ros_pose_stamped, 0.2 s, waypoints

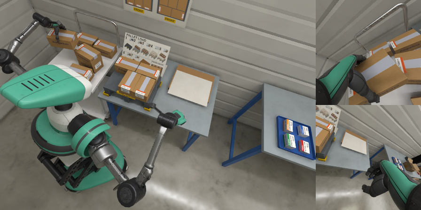R 403 -440 365, 0 1 -100, 100 -8 0, 30, tips 15 24 124, 21 70 125, 4 70 125, -12 70 122, -28 72 109. L 448 658 272, 1 0 -100, -82 -57 0, 96, tips 14 16 121, 21 -112 120, 4 -111 123, -13 -111 119, -28 -105 102. Base. Camera 15 -555 1160, 45 26 -85, 64 -76 11
right_pose: {position: {x: 0.4027, y: -0.4399, z: 0.3648}, orientation: {x: -0.736, y: -0.677, z: -0.002, w: 0.004}}
right_gripper: {position: 0.0302}
right_thumb: {thumb_x: 0.0150, thumb_y: 0.0244, thumb_z: 0.1245}
right_index: {index_x: 0.0210, index_y: 0.0696, index_z: 0.1252}
right_middle: {middle_x: 0.0041, middle_y: 0.0696, middle_z: 0.1249}
right_ring: {ring_x: -0.0124, ring_y: 0.0697, ring_z: 0.1217}
right_little: {little_x: -0.0277, little_y: 0.0723, little_z: 0.1092}
left_pose: {position: {x: 0.4475, y: 0.6576, z: 0.2724}, orientation: {x: -0.885, y: 0.466, z: -0.004, w: 0.000}}
left_gripper: {position: 0.0960}
left_thumb: {thumb_x: 0.0136, thumb_y: 0.0156, thumb_z: 0.1209}
left_index: {index_x: 0.0211, index_y: -0.1122, index_z: 0.1204}
left_middle: {middle_x: 0.0039, middle_y: -0.1109, middle_z: 0.1229}
left_ring: {ring_x: -0.0126, ring_y: -0.1112, ring_z: 0.1193}
left_little: {little_x: -0.0281, little_y: -0.1045, little_z: 0.1021}
base: {forward: 0.0000, left: 0.0000, turn_left: 0.000}

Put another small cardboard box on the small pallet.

right_pose: {position: {x: 0.4030, y: -0.4404, z: 0.3646}, orientation: {x: -0.736, y: -0.677, z: -0.002, w: 0.005}}
right_gripper: {position: 0.0305}
right_thumb: {thumb_x: 0.0151, thumb_y: 0.0246, thumb_z: 0.1251}
right_index: {index_x: 0.0209, index_y: 0.0697, index_z: 0.1252}
right_middle: {middle_x: 0.0041, middle_y: 0.0691, middle_z: 0.1254}
right_ring: {ring_x: -0.0125, ring_y: 0.0697, ring_z: 0.1218}
right_little: {little_x: -0.0276, little_y: 0.0721, little_z: 0.1092}
left_pose: {position: {x: 0.4555, y: 0.6019, z: 0.2751}, orientation: {x: -0.917, y: 0.399, z: -0.004, w: 0.000}}
left_thumb: {thumb_x: 0.0102, thumb_y: -0.0030, thumb_z: 0.1242}
left_index: {index_x: 0.0201, index_y: -0.0965, index_z: 0.1251}
left_middle: {middle_x: 0.0045, middle_y: -0.1000, middle_z: 0.1242}
left_ring: {ring_x: -0.0126, ring_y: -0.1043, ring_z: 0.1214}
left_little: {little_x: -0.0276, little_y: -0.1043, little_z: 0.1030}
